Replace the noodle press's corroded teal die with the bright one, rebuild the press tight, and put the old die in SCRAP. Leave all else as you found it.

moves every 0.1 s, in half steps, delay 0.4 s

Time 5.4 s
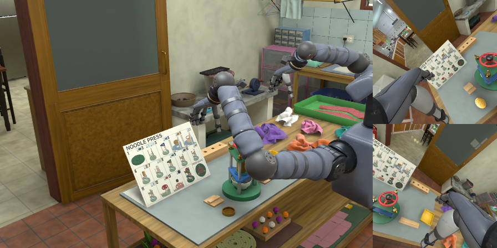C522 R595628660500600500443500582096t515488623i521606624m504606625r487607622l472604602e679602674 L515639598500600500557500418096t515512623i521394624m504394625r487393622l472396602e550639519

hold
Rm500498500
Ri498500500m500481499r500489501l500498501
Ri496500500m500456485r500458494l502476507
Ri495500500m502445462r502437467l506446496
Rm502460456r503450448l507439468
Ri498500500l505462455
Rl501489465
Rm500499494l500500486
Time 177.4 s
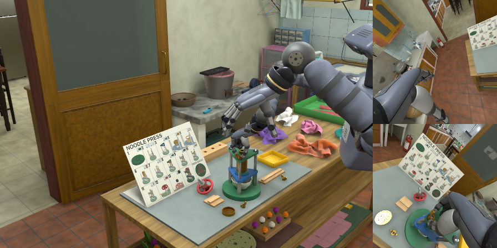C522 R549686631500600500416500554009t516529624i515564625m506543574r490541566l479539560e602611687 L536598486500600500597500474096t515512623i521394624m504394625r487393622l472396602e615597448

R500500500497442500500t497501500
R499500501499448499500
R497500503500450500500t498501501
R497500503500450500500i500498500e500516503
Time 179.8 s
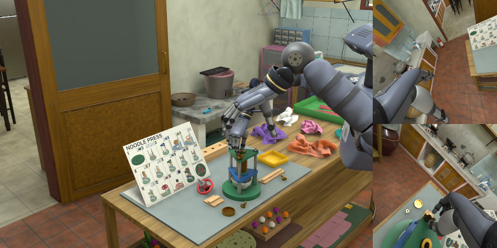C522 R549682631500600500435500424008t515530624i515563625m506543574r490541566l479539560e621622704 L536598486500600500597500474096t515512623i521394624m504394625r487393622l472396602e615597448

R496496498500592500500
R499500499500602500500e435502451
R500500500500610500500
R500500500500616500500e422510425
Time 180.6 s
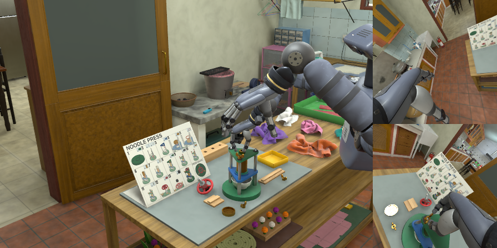C522 R549680631500600499409500542008t515530624i515563625m506543574r490541566l479539560e608620694 L536598487500600500597500474096t515512623i521394624m504394625r487393622l472396602e615597448

R503526500501544499500e483516472
R501526501500484500500
R500514503500426500500
R501504501500394500500e538472558
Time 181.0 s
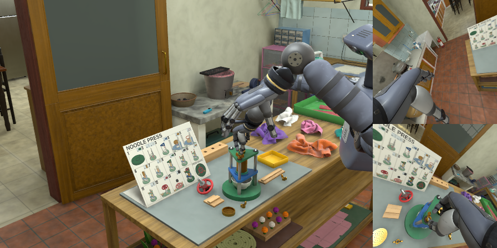C522 R549681631499600499476501597008t515530624i515563625m506543574r490541566l479539560e593616675 L536598486500600500597500474096t515512623i521394624m504394625r487393622l472396602e615597448

R503498500500384500500
R503498500500382500500e565478579
R500500500500384500500t499500501
R500500500500388500500e572486569
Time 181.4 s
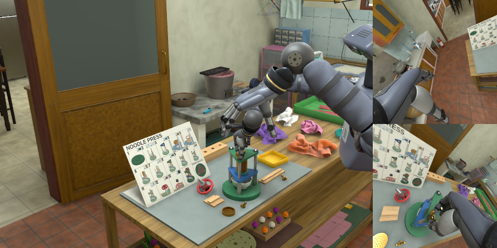C522 R549686631500600500469500595008t515530624i515563625m506543574r490541566l479539560e593617675 L536598486500600500597500474096t515512623i521394624m504394625r487393622l472396602e615597448

R501500501497394500500
R501498501497406500500t498500500
R500498500499424501500e534484523
R499500501499440501500
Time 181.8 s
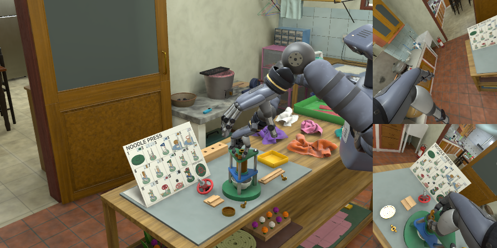C522 R549686631500600501407500536009t516530624i515564625m506543574r490541566l479539560e606612691 L536598486500600500597500474096t515512623i521394624m504394625r487393622l472396602e615597448

R499500501499446499500t498500500
R499500501499448499500
R499498501500448500500t498500499e501518504
R499500501500446500500e506550513
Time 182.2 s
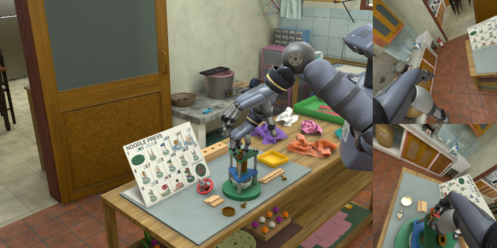C522 R549686631500600501408500461009t515530625i515564625m506543574r490541566l479539560e618608700 L536598487500600500597500474096t515512623i521394624m504394625r487393622l472396602e615597448

R499500501499444501500i499499500e501572510
R500498500499444501500e497576505
R501500501500436500500t498501500e489580494
R500502500501414501500e469580474
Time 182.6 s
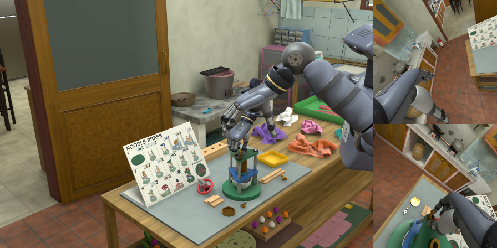C522 R549686631501600500427501432010t515529625i515564625m506543574r490541566l479539560e618608701 L536598486500600500597500474096t515512623i521394624m504394625r487393622l472396602e615597448

R499500501501396501500
R499500501500388500500t499501500i500498500
R499500499500398500500
R500500497500442500500i500498499
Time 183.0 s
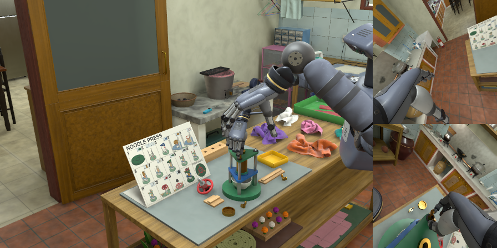C522 R549685631500600500463500407010t515529624i515564626m506543574r490541566l479539560e617624701 L536598487500600500597500474096t515512623i521394624m504394625r487393622l472396602e615597448

R500500500501482499500
hold
hold
R500500500501500501500
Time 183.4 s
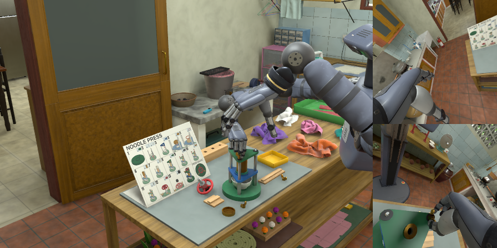C522 R549685631500600499540499408009t515530624i515564626m506543574r490541566l479539560e605632689 L536598486500600500597500474096t515512623i521394624m504394625r487393622l472396602e615597448

hold
R500496500501536501500
R500490500500584500500e557490559
R503486503500604500500t500501500e570478567
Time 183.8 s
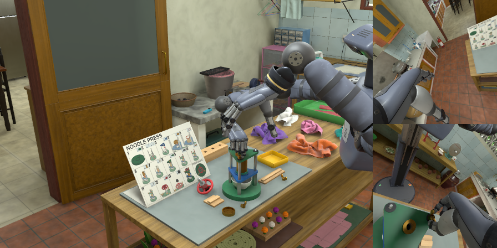C522 R549685631501600499547499412009t515530624i515564625m506543574r490541566l479539560e603632687 L536598487500600500597500474096t515512623i521394624m504394625r487393622l472396602e615597448

R503486503500602500500t501500500i500501500e562466555
R500486500499594501500e554462543
R500488497499582501500e539464529
R500490497499574501500e524466518
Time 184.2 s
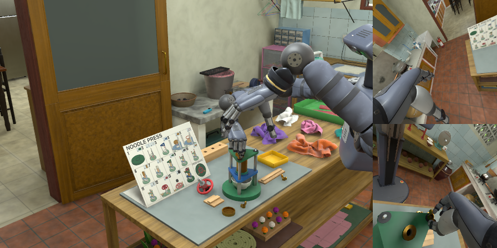C522 R549685631500600500518500402008t514530624i515563625m506543574r490541566l479539560e609632693 L536598486500600500597500474096t515512623i521394624m504394625r487393622l472396602e615597448

R499492499499572499500e514474509
R500490500499572499500e507498505
R501494501500574500500e497512500
R501494501500576500500
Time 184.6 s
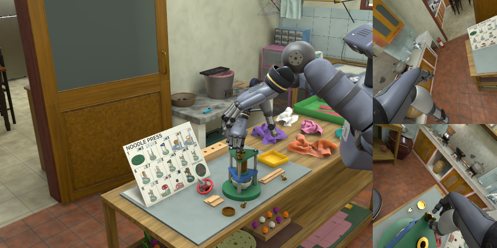C522 R549682632500600501449500414008t515530624i516563625m506543574r490541566l479539560e620624703 L536598487500600500597500474096t515512623i521394624m504394625r487393622l472396602e615597448

R497494500500582500500
R499500499500592500500
R499500499500600500500e439502455
R499500499500610500500
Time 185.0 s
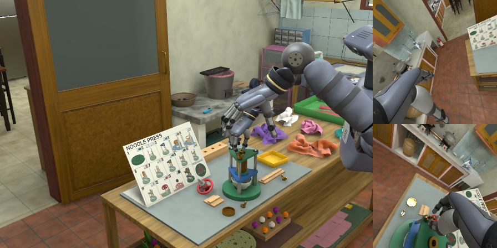C522 R549681631501600500412501453008t515530624i516563625m506543574r490541566l479539560e622622704 L536598487500600500597500474096t515512623i521394624m504394625r487393622l472396602e615597449

R497500500501616499500
R499502499501618499500e420490413 Le501500499
R501506499502618496500e428446409 Le501498499
R500508500503618497500e440444411
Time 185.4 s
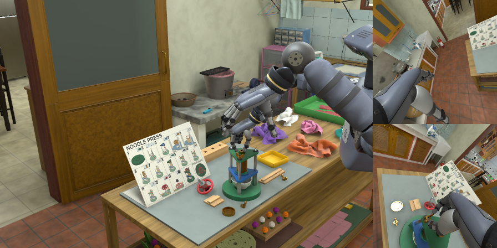C522 R549680631500600499402500519008t515530624i516563625m506543574r490541566l479539560e613623698 L536598486500600500597500474096t515512623i521394624m504394625r487393622l472396602e615597449

R500514500501596499500e460482434
R501526499501548499500e481508466
R503528503501490499500
R501516504500432500500
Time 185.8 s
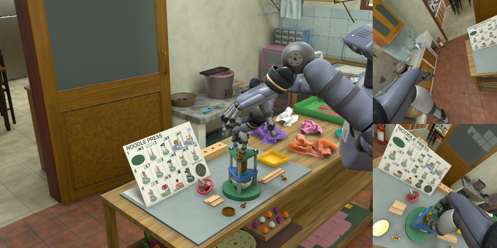C522 R549680631500600499453501588008t515530624i516563625m506543574r490541566l479539560e597620681 L536598486500600500597500474096t515512623i521394624m504394625r487393622l472396602e615597448

R500504503500396500500e539472562
R503500500500384500500
R501498499500384500500e562472576
R501498499499384499500
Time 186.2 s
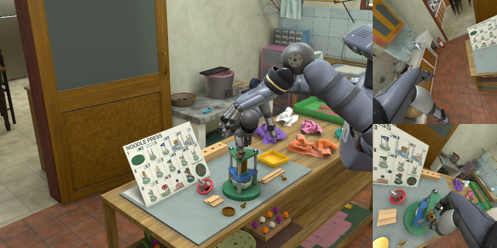C522 R549685631500600500488500599008t515530624i516563625m506543574r490541566l479539560e592618672 L536598486500600500597500474096t515512623i521394624m504394625r487393622l472396602e615597448

R501498501499386499500i500500501e576490574
R501500501499394501500
R501500501499404501500t498500500e553484539
R501500501497420500500
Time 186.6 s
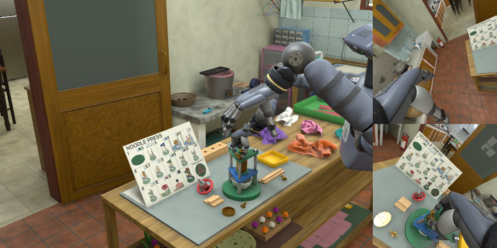C522 R549686631500600500418500558009t516530624i515564625m506543574r490541566l479539560e602613687 L536598486500600500597500474096t515512623i521394624m504394625r487393622l472396602e615597448

R499498501497436500500
R497498500499446501500i499498499
R499500501500448500500
R499498501500446500500t498500500i500498499e501514504
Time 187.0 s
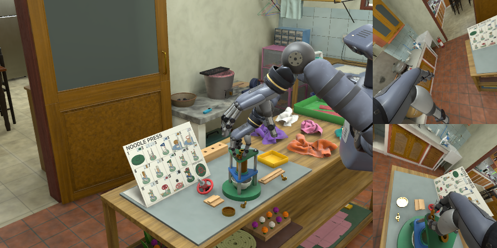C522 R549686631500600501402501480009t516530624i515565626m506543574r490541566l479539560e616610699 L536598487500600500597500474096t515512623i521394624m504394625r487393622l472396602e615597449

R499498501500444500500i500498499e501552510
R499500501499444501500i500498499e501572510
R500500500499444501500e496574504
R500500500500432500500e486582491
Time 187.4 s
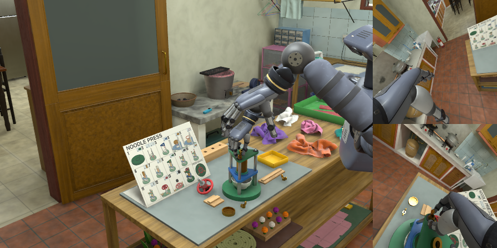C522 R549686631500600500420501440010t515530625i515565626m506543574r490541566l479539560e619607700 L536598486500600500597500474096t515512623i521394624m504394625r487393622l472396602e615597449

R500500500500414500500t498501499e466580471
R499500501500400500500
R499500501501390501500t499501499
R500496500501414501500t499501500
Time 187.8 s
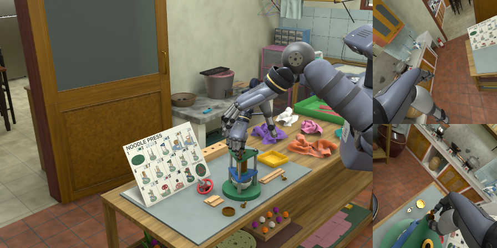C522 R549685631500600500452500412010t515529625i515563625m506543574r490541566l479539560e618620702 L536598487500600500597500474096t515512623i521394624m504394625r487393622l472396602e615597448

R500492500500500500500
R500486500503580500500e548484548
R504484504503608500500i500501501e570472564
R503484503499604501500t501500500e558450550
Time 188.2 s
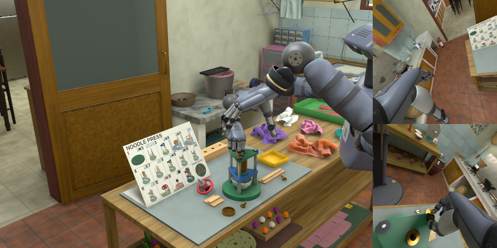C522 R549685631500600500523500403009t515529624i515563625m506543574r490541566l479539560e608633693 L536598487500600500597500474096t515512623i521394624m504394625r487393622l472396602e615597448

R500488497499588501500e540424534 Le500500500
R499490496499574501500e526422517
R499492499500568500500e518438508
R500492500500564500500e508450501
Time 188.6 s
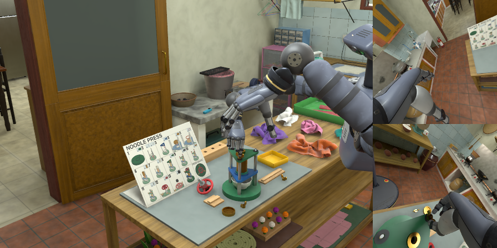C522 R549683632501600501487501401008t514530624i515563625m506543574r490541566l479539560e614630698 L536598486500600500597500474096t515512623i521394624m504394625r487393622l472396602e615597448

R503494500500562500500e499466496
R503494500500562500500
R500496500500562500500
R497496500500570500500e478500485
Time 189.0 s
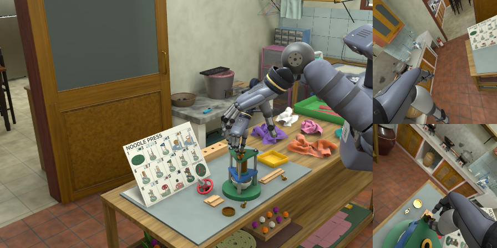C522 R549681631500600500433500426009t515530624i515564626m506543574r490541566l479539560e621615703 L536598486500600500597500474096t515512623i521394624m504394625r487393622l472396602e615597448

R497498500500584500500
R499498499500596500500
R499498499500606500500e430500442
R500500500500614500500
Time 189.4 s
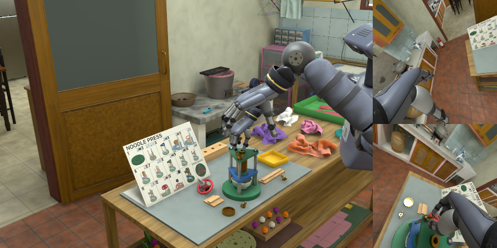C522 R549680631500600500407500464009t515530624i515564626m506543574r490541566l479539560e620611702 L536598487500600500597500474096t515512623i521394624m504394625r487393622l472396602e615597448

R500500500501618499500e424506418
R500504497501618499500e430504412
R499508499501618499500e441490413
R501514499500606497500e455498425
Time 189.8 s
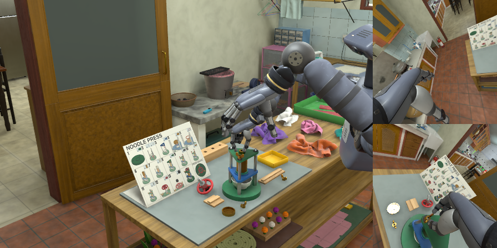C522 R549679631500600499406500534009t515530624i515564626m506543574r490541566l479539560e609611693 L536598487500600500597500474096t515512623i521394624m504394625r487393622l472396602e615597448

R503524500500562497500
R503530500500510500500
R501520501500454500500
R500506503500412500500
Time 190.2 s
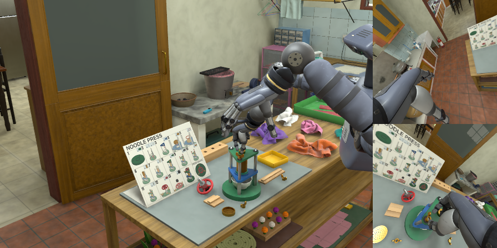C522 R549680631499600500467500595009t515530624i515564626m506543574r490541566l479539560e594611676 L536598486500600500597500474096t515512623i521394624m504394625r487393622l472396602e615597448

R501500501500396500500e540468558
R503500500500394500500
R503500500500396500500i500500499
R500500500500396500500t499500500e566488575
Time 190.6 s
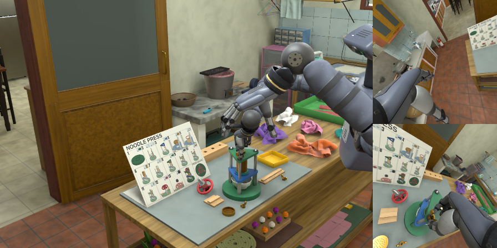C522 R549685631500600500479500598009t515530624i515564626m506543574r490541566l479539560e592613672 L536598486500600500597500474096t515512623i521394624m504394625r487393622l472396602e615597448

R500500500499394499500
R501498501497398500500t498500500i499499500e565490555
R501498501499410501500
R500500500499424501500
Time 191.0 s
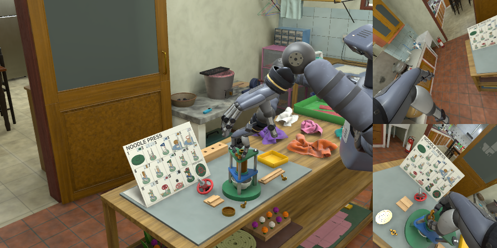C522 R549685631500600500415500553009t516530624i515564626m506543574r490541566l479539560e603609687 L536598486500600500597500474096t515512623i521394624m504394625r487393622l472396602e615597448

R500500500499432499500t498500500
R499500501499440499500e504472496
R497498503499448501500e503494500
R497498503499450501500i500498500e506534513
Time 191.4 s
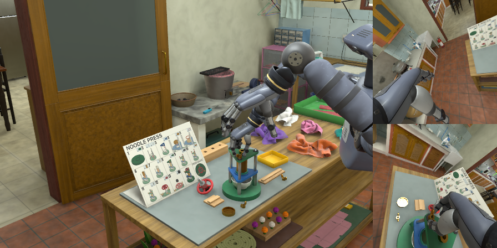C522 R549685631500600501402500480010t516530624i515565625m506543574r490541566l479539560e615606698 L536598487500600500597500474096t515512623i521394624m504394625r487393622l472396602e615597448

R499500501500450500500t501500500i500499500e506564519
R500500500500442500500i500501500e503580516
R501500501500432500500i500501500e495592507
R501500501500426500500e482580492 Le500498500
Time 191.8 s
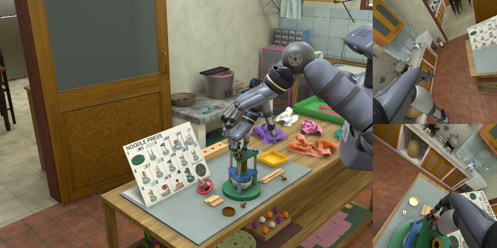C522 R549685631500600500421500438009t514530624i515564625m506543574r490541566l479539560e617602699 L536598486500600500597500474096t515512623i521394624m504394625r487393622l472396602e615597448

R500502500500414500500
R499500499500400500500
R499500499500394500500e431514438
R500500497500394500500
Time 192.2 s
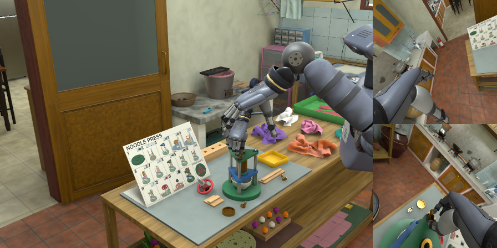C522 R549685631500600500456500410009t515530624i515564625m506543574r490541566l479539560e618619701 L536598487500600500597500474096t515512623i521394624m504394625r487393622l472396602e615597449

R500498500501394501500e431496422
R500500500501398501500e438486421
R500498500501434501500
R500498503503476500500
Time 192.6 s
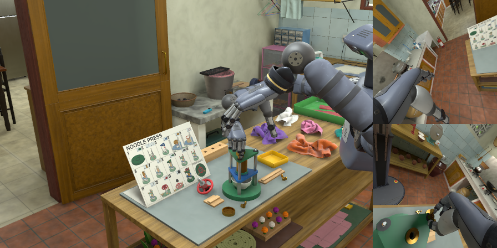C522 R549685631500600500526500403009t515530624i515564625m506543574r490541566l479539560e607628692 L536598486500600500597500474096t515512623i521394624m504394625r487393622l472396602e616597448

R501500504
hold
hold
hold
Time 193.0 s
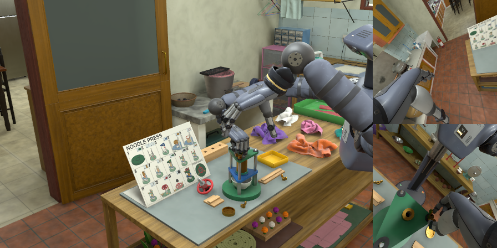C522 R549685631500600498581499441009t515530624i515564625m506543574r490541566l479539560e595627678 L536598486500600500597500474096t515512623i521394624m504394625r487393622l472396602e616597449

R500494500501548501500
R501488501501598501500e554494575
R502486506500616500500e571486586
R502484506497616500500e577480581
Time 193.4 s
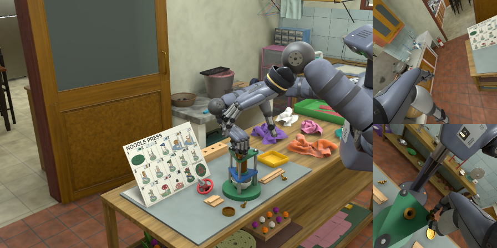C522 R549685631500600499582500442009t515530624i515564625m506543574r490541566l479539560e595626677 L536598487500600500597500474096t515512623i521394624m504394625r487393622l472396602e616597449

R501486501499608501500
R500486497499602501500e565460552
R499488496499590501500e550450536
R500490497499574501500e534454520
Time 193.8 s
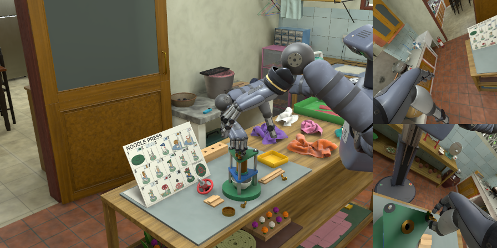C522 R549683631500600501537501407009t515530624i515564625m506543574r490541566l479539560e604625690 L536598486500600500597500474096t515512623i521394624m504394625r487393622l472396602e616597449

R501494499497564500500e522456510
R501494501497562500500
R501496501500562500500e507468499
R501500499501562499500e501502501
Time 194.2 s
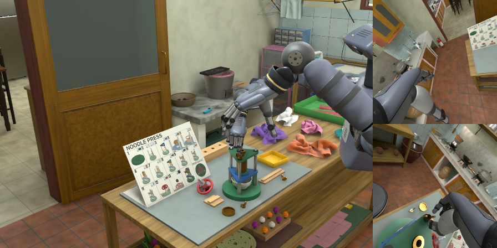C522 R549680632500600501462501408009t515530624i515564625m506543574r490541566l479539560e617617701 L536598486500600500597500474096t515512623i521394624m504394625r487393622l472396602e615596448

R499500499501562499500e497526503
R499500501500566500500 Le494506500
R499500501500576500500
R497498500499588501500
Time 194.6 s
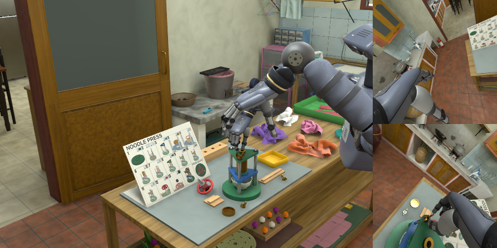C522 R549679632500600500423500436009t515530624i515564625m506543574r490541566l479539560e621608702 L536598487500600500597500474096t515512623i521394624m504394625r487393622l472396602e615596448

R499500499500600500500
R499500499500610500500
R499500499501614499500e420504422
R500500500501616499500
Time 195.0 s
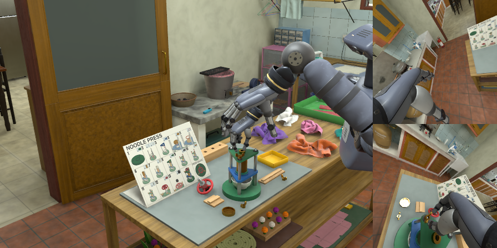C522 R549679632501600500402501482009t515530624i515564625m506543574r490541566l479539560e618611701 L536598487500600500597500474096t515512623i521394624m504394625r487393622l472396602e615597448

R500506500501616499500e432488408
R501514499500616497500e442452402
R501518499501586499500e462454424
R500524500501540499500e480488459
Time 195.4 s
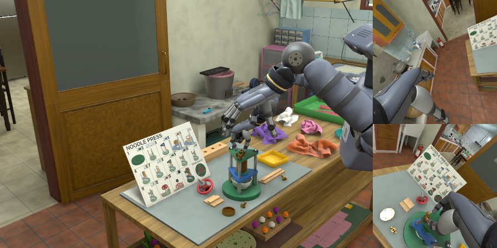C522 R549679631500600499419501559009t515530624i515564625m506543574r490541566l479539560e604614689 L536598486500600500597500474096t515512623i521394624m504394625r487393622l472396602e615597448

R501528501
R503522503
R501512501
hold
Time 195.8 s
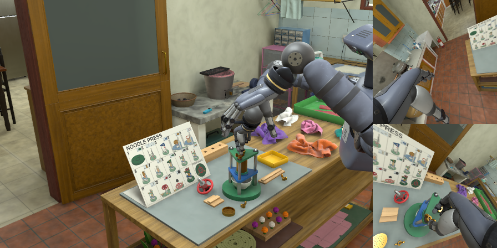C522 R549682631499600500485500599009t515530624i515564625m506543574r490541566l479539560e592608671 L536598486500600500597500474096t515512623i521394624m504394625r487393622l472396602e615597448

hold
hold
Rt500501500i500499500
Rt500505500i500495500
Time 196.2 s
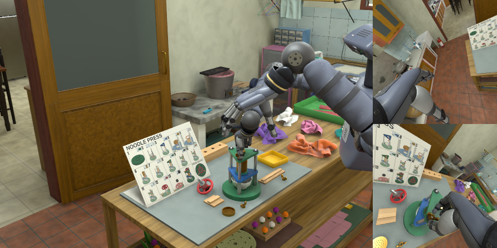C522 R549686632500600500489500599009t515530624i515564625m506543574r490541566l479539560e591610669 L536598487500600500597500474096t515512623i521394624m504394625r487393622l472396602e615597448

hold
Rt500505500i501495500
R500500500t500502499i500497499
Rt500506498i501493498m500500498r500500499l500500499
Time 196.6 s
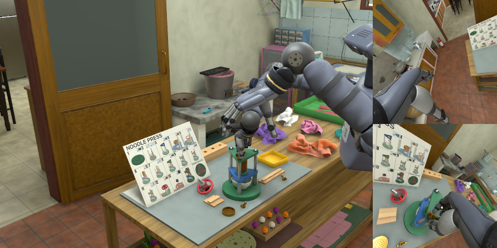C522 R549686631500600500489500599009t515530624i515564625m506543574r490541566l479539560e591610669 L536598486500600500597500474096t515512623i521394624m504394625r487393622l472396602e615597448

Rt501511496i502489496m501500497r500500497l501500497
Rt501512496i502489496
Rt501512496m500500497r500500497l501500497
Rm500500497r500500497l501500498
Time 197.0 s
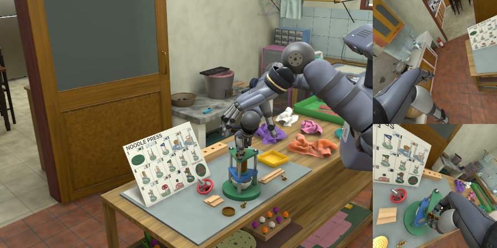C522 R549686631500600500489500599005t515532625i516561626m506543574r490541566l479539560e591610669 L536598486500600500597500474096t515512623i521394624m504394625r487393622l472396602e615597448

Rt502510497i501491497m500500497l500500498
Rm500500497r500500497l500500498
R500500500500470500500i501490497m500500497l500500498
R500500500500422500500t503510497m500500497r500500497l500501498
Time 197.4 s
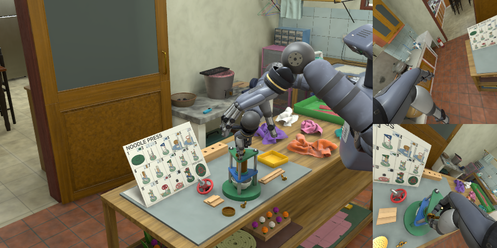C522 R549686631500600500489500599003t514534624i516559625m507543571r490541563l479539557e591610669 L536598486500600500597500474096t515512623i521394624m504394625r487393622l472396602e615597448

R501498501500394500500t503511497m500500497l500501498e542470562
R501498501499386501500i502489497m500500497r499501498l500501498e553470568
R501500501499386501500m500501498
R500500500500386500500m500501498l500501499e569488578
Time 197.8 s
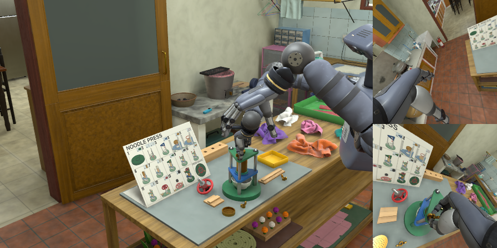C522 R549687631500600500480500598003t514534624i516559625m507544567r491540560l479540554e592609670 L536598486500600500597500474096t515512623i521394624m504394625r487393622l472396602e615597448

R500500500500390500500r500501499
R501500501499398501500e559486549
R501500501497410500500
R500498500497434500500
